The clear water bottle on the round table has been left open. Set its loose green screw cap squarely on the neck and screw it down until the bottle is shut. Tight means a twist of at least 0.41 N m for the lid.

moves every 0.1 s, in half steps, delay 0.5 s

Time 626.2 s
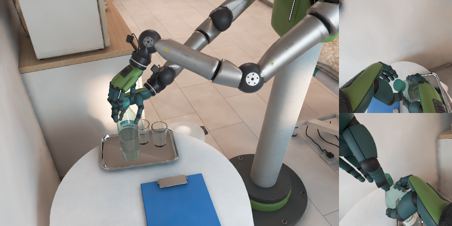C539 R459676455483551416402500520061t516509624i521583625m504588625r488589621l472582609e548621546 L458655456499600500582500557041t515481624i521425625m504425625r488424622l473422609e560630452

Li500505500m500504500r500505500l500505500
Li500500499m500504500r500505500l500505500
Li500499500m500504500r500505500l500505500
Lm500504500r500505500l500505500
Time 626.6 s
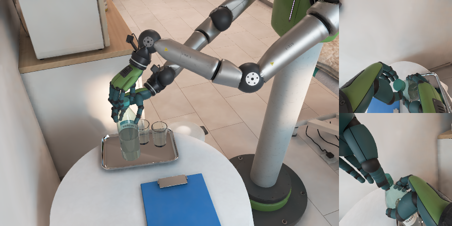C539 R459676455483551416402500520061t516509624i521583625m504588625r488589621l472582609e548621545 L458655457500600500582500557033t515478624i521430625m504429625r488429622l473426609e560630452

Lm500504500r500506500l500505500
Lm500505500r500506500l500505500
Rt498548485l501497500 Lm500502500r500506500l500506500
Lt501484497i500509498m500503499r500498500l500500499
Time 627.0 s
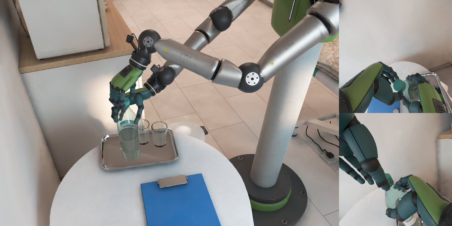C539 R459676455483551416402500520061t516509624i521583625m504588625r488589621l472582609e548621545 L458655456500600500582500557031t515479625i521433626m504434625r488436622l472432609e560630452

Lt502476494i499513497m500505498l500498500
L499500502500514500500t502475493i499513496m500506497
L500500500500538500500t503473491i499515495m500507496
L498500499500564500500t503469489i500518494m501508496
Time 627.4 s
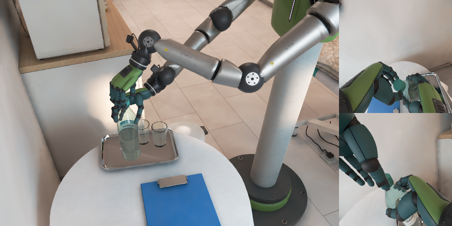C539 R459676455483551416402500520061t516509624i521583625m504588625r488589621l472582609e548621545 L458655456500600500582500557029t515479624i521432626m504438625r488443622l472439609e560630452

L500500500502584501500t502470489
L500500500502594501500t503466487i499521492m501509496
L500500500502598501500t502463484i498524491m500511495
L499498502501590502500t500461482i499528489m500512495
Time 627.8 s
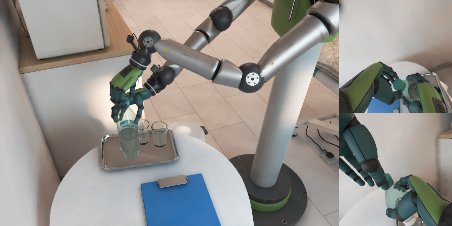C539 R459676456483551416402500520061t516509624i521583625m504588625r488589621l472582609e548621545 L458655457500600500584500554024t515475624i521434626m504439625r488441622l472439609e560630451

L501498504501574502500t496462482m501511495
L501500504502560501500t493463483i500531488m501509496
Ri499478496m501485498r501493500l502498500 L501500504502548499500t491463482m501505497
L503498505501532498500
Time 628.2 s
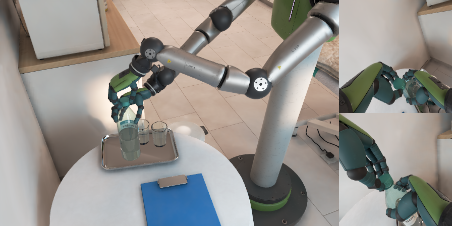C539 R459676456482552416402500521061t516509624i521583625m504588625r488589621l472582609e548621546 L459656456501600500600499499023t519473624i521432626m504439625r488441622l472439609e563629442

Lt491462481i485526489
L503498505
Lt491464482i487531487m502505497
L501498502502504499500t491467484i491535486m502507497
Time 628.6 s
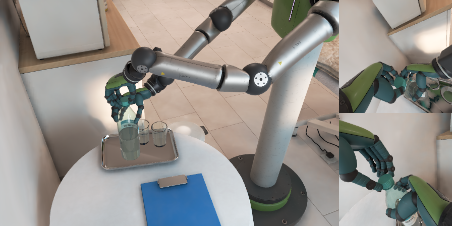C539 R459676456482552416402500521059t516509624i521580625m504587624r488588621l472581609e548621546 L458656456499600500585500447019t526472623i529431626m504444623r488441622l472439609e560623440

L501500504501522498500
L501500504499550498500
L502500507501550498500t489467484i493536485
L503500505501528498500
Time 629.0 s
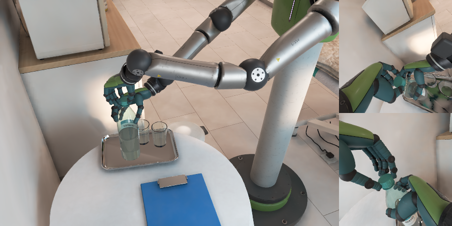C539 R458676456481552416402500522059t516510624i521581625m504587624r488588621l472581609e548621546 L458656456499600499577500437018t524468622i529428626m503443623r488441622l472439609e558620441

Lt486468484i495538485m502503498
L503500505
Lt484468484
L503500505501512496500
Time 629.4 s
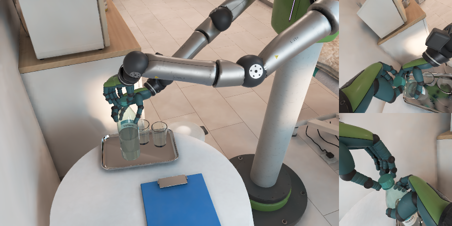C539 R459676456482552416402500521059t516510624i521580625m504587624r488588621l472581609e548621546 L458656456499600499566500425017t525468622i524427626m503445623r488441622l472439609e555616442

L503500505501526498500
L504500507499526498500
L504500507499516498500
Lt485468483m502500499
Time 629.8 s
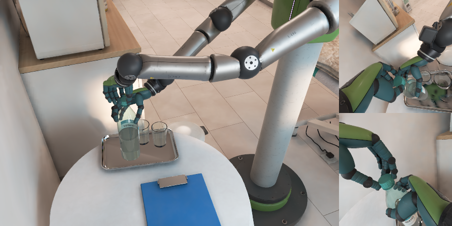C539 R459676456481552416402500522059t516510624i521580625m504587624r488588621l472581609e548621546 L458656456499600500557501418016t526467622i525427626m503446623r488441622l472439609e552612444

Rt497548485r500493500l503498500
Lt493471486i496535487m501499500
Ri499481497m501486499 Lt506492498i497515496m500497501
Lt509515507i501486503m499502500
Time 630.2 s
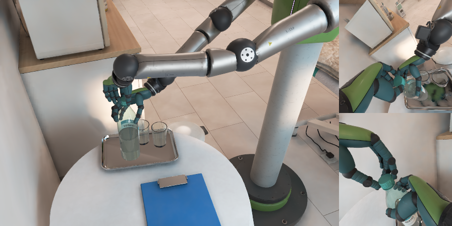C539 R459676456481552416402500522059t516509624i521580625m504587624r488588621l472581609e548622546 L458656456499600500547501412015t526467622i524426626m503447622r488441622l472439609e549606447

Rm501487499l500496501 Lt508519508i502481504m499504499r500499500l500499500
Lt508518507i502484502m500503498r500498500l500498500
Rt502550485i498483496 Lt508517506i501493500m500500498r500497500l500497500
Lt508518506i501495500m500498499r500496500l500496500
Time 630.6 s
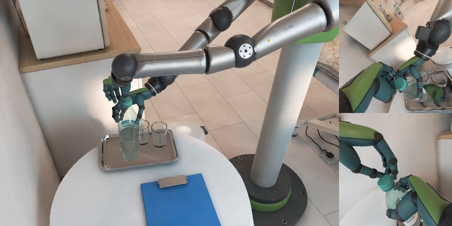C539 R460676454483551416402500520059t514508624i521578625m504586624r488588621l473582609e548622546 L458656457499600501545501411000t504451615i523441624m505446622r488441622l472439609e548605448

L506508493t509528507i499493500m500489501r500487500l500489500
Rt503550486l499497501 Lt509535506i498495499m500483502r500486500l500488500
Rt507551486i499480496m499487498 Lt511538506i498499499l500489500
Lt513539504i498503499m500492501
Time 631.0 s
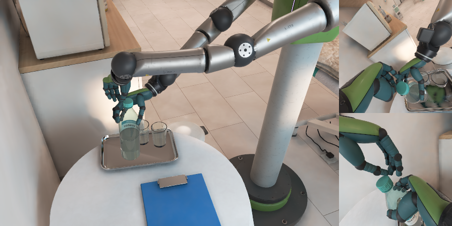C539 R460675454483551416402499519059t512508624i522577625m505586625r488588621l474582609e548621545 L458655457499600500544501410004t507454617i523426626m504444624r488440622l472438609e548604448

Rl499498500 Lt514538503i499505500m500497501l500498500
Rt507551487i498483496l499499500 Lt515536501i499505500
Rt503526498i499493499m500495500r500497500 L508514488t515541498i500498500m500494500r500495500l500495500
Rt500501500i500501500m500501500r500501500l500500501 L510510486t515547494i500490500m500488500r500489500l500489500
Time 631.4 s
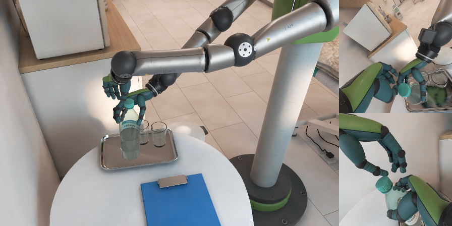C539 R461675453483551416402499519059t512507624i522577625m505585625r489588621l474582609e548622545 L458654458498600500544501410021t509462619i523419626m504434624r488428622l472427610e548604448

Rt499499500i500501500m500501500l501501500 L506494493t510532493i500485500m500484500r500485500l501489499
Rt495497500i500500499m500501500r500502500l501502500 L500472500t495500501i500483500m500483500r500483499l501489497
Rt496498500i500501500m500502500r500503500l500503500 L501460496501494502500t492492505i500486501m500483500r500483499l500487494
Rt498497499i500502500m500503500r500504500l500504500 L503450490500484508500t493494503i500486499m500485500r500485500l500489495
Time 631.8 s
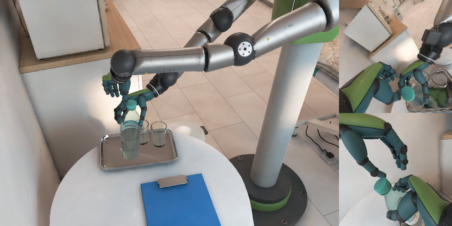C539 R462675452483551416402498518059t511505624i523574625m505583625r489586621l473582609e548622545 L458654458498600500544501410036t513476623i521424625m504425625r488424622l472422610e548604448

Rt501495499i499512500m500509500r500508500l499508498 L511448478500474515500t494498501r500491500l500492496
Rt502493500i498519499m499515500r499511500l499511496 L517454465501470517500t496500500l499493496
Rt502491500i498523498m499515500r499513500l499514494 L522470454501470517500l499495497
Rt502489499i498518498m499511500r499510500l499512494 L524482449501470517500
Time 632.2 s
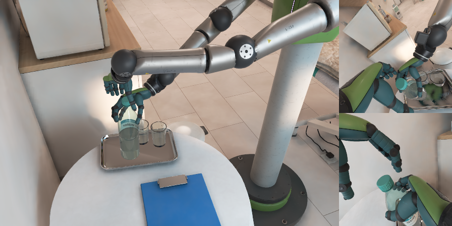C539 R459676456482552416402500520063t514503624i523578625m505586625r489588621l474583610e548621546 L459652457500600500544500410096t525519620i521408626m504408625r488408622l473410609e548605447

Ri499506500m500505500 L526490443501470517500e561540449
Ri500501500 L526494443501470517500
R499496504l500501500 L526498443499470516500
R501490511 L525500445499470516500
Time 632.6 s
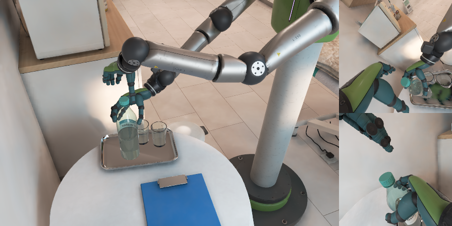C539 R459676456483552416402500520080t513498623i523590625m505596625r488597622l473592608e548621545 L460642452490600499558505419096t516513623i521396625m504394626r488393622l473399604e557615437

R503486524 L521500452500474515500
R507480531i500502499 L515500463500480513500
R509472547 L509500478500488508500
R511462560e468502607 L505500491
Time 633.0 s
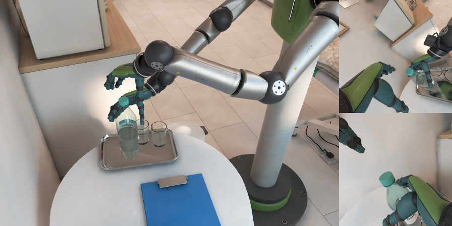C539 R459676455483552416402500520096t515487623i521606624m504607625r487607622l472604602e548621546 L465639440478597496574514434096t515512623i521396625m504394626r488393622l473399604e570624427

R515458569e470494612
R515454574e478488608
R513458567e485486592
R510468551e491486566
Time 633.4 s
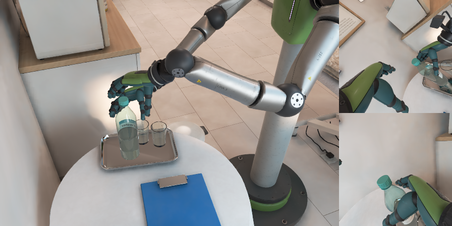C539 R460673460482552416402500521096t515487623i521604625m504607625r487607622l472604602e543625558 L469638430468594491583523449096t515512623i521396625m504394626r488393622l473399604e581630421

R506480529e495490538
Re497496516
R499498502
hold
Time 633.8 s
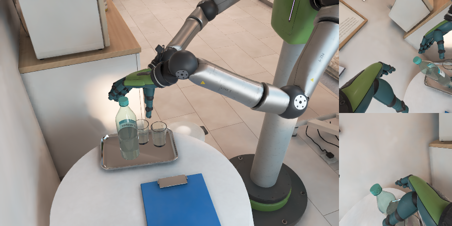C539 R463665474482552416402500521096t515487623i521602625m504607625r487607622l472604602e537624582 L470638429467594490584524451096t515512623i521396625m504394626r488393622l473399604e582630421

hold
hold
hold
hold
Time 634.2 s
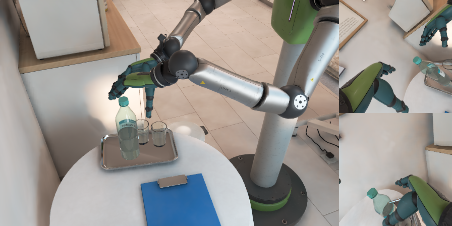C539 R464660482483552416402500520096t515487623i521602625m504607625r487607622l472604602e536622591 L470638429467594490584524451096t515512623i521396625m504394626r488393622l473399604e582630421

hold
hold
hold
hold
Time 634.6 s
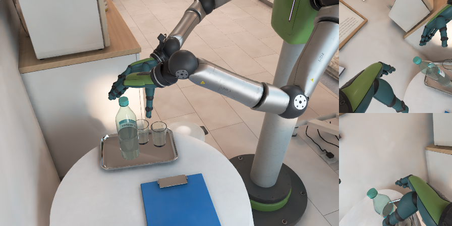C539 R464660482483552416402500520096t515487623i521602625m504607625r487607622l472604602e536622591 L470638429467594490584524451096t515512623i521396625m504394626r488393622l473399604e582630421

hold
hold
hold
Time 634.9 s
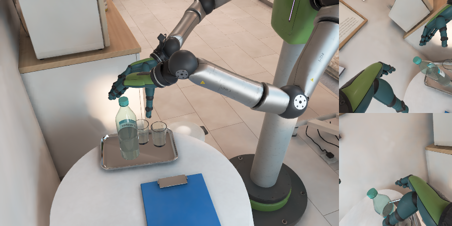C539 R464660482483552416402500520096t515487623i521602625m504607625r487607622l472604602e536622591 L470638429467594490584524451096t515512623i521396625m504394626r488393622l473399604e582630421

hold
hold
hold
hold
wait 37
done
